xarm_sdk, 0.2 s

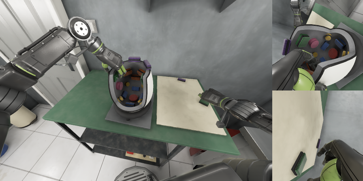R 378 -566 65, 46 -67 -59, 84 54 5, 42, tips 15 8 125, 15 85 126, 7 44 74, -10 40 66, -22 39 59. L 524 -14 241, 42 -2 -91, 44 88 19, 46, tips 14 -14 124, 21 -75 125, 6 -76 125, -10 -41 61, -22 -40 55. Base. Camera 102 -23 500, 71 -18 -68, -24 -97 0
right.set_servo_cartesian([377.6, -566.0, 65.3, 175.3, 53.8, 118.7])
right.set_gripper_position(371)
right.move_thumb(14.8, 7.5, 124.8)
right.move_index(14.9, 85.3, 125.5)
right.move_middle(6.7, 43.6, 74.3)
right.move_ring(-9.6, 39.9, 65.9)
right.move_little(-21.5, 39.4, 59.5)
left.set_servo_cartesian([523.6, -14.5, 241.4, 168.3, 22.2, 148.7])
left.set_gripper_position(406)
left.move_thumb(14.2, -14.5, 124.4)
left.move_index(20.9, -75.0, 125.1)
left.move_middle(6.4, -75.8, 125.2)
left.move_ring(-9.7, -41.0, 60.9)
left.move_little(-21.6, -40.0, 54.7)
base.move(0.0, 0.0, 0.0)

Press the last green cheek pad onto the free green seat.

right.set_servo_cartesian([375.6, -570.3, 53.1, 176.0, 54.9, 119.7])
right.set_gripper_position(368)
right.move_thumb(14.8, 8.3, 124.8)
right.move_middle(6.6, 44.0, 74.0)
right.move_ring(-9.7, 40.2, 65.6)
right.move_little(-21.1, 39.5, 59.1)
left.set_servo_cartesian([524.2, -14.3, 241.4, 168.4, 22.2, 148.7])
left.set_gripper_position(392)
left.move_thumb(14.7, -15.9, 124.2)
left.move_index(23.6, -75.9, 125.1)
left.move_middle(6.5, -76.0, 125.3)
left.move_ring(-9.7, -39.0, 63.8)
left.move_little(-21.1, -39.6, 58.2)
base.move(0.0, 0.1, 0.0)
